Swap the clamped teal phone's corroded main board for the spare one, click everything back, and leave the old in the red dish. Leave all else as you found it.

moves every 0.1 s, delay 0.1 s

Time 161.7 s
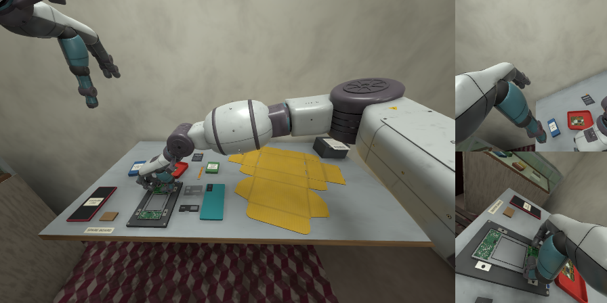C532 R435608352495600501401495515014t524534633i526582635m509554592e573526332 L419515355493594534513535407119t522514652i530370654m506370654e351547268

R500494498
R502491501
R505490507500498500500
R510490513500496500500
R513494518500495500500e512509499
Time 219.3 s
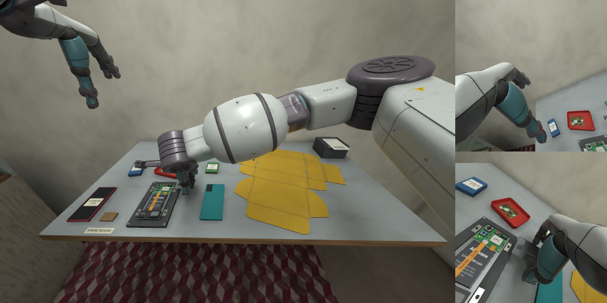C532 R462603356499600502499498600024t524528633i525589635m509554585e574516330 L419515355492594534513535407119t522514652i530370654m506370654e351548269

R459505497500503500500e456506504
R470505499501502500500e466504502
R483509498501501500500
R492509499
hold
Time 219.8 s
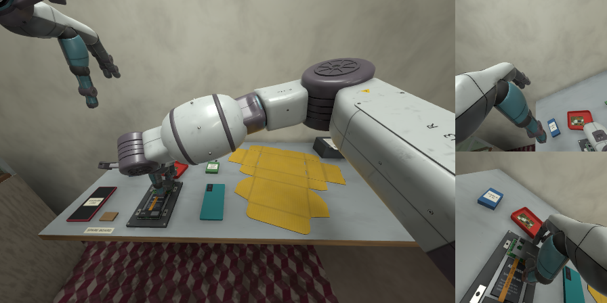C532 R443604355500600502504498600024t524528633i525589635m509554585e554518332 L419515355493594534513535407119t522514652i530370654m506370654e352548269

R499502500
hold
hold
hold
R500502500
R500504501
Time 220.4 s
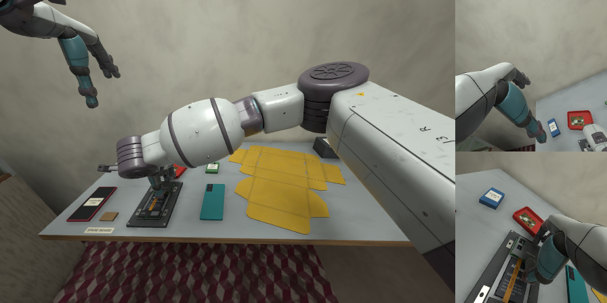C532 R442606355500600503504497600024t524528633i525589635m509554585e553519332 L419515355493594534513535407119t522514652i530370654m506370654e352548269

R500505501
R500504500
hold
R500501500
hold
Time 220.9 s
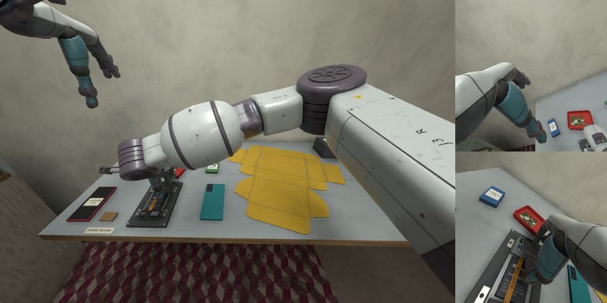C532 R442608355500600503504497600023t524528633i525589635m509554585e552520333 L419515355493594534513535407119t522514652i530370654m506370654e352548269

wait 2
Rt500501500i500498500m500500501
Rt500498501i500502501m500500505
Rt500496501i499504501m500500507
Rt500495501i499505501m500500507
Rt500496501
R500499500i500501501
R500495499
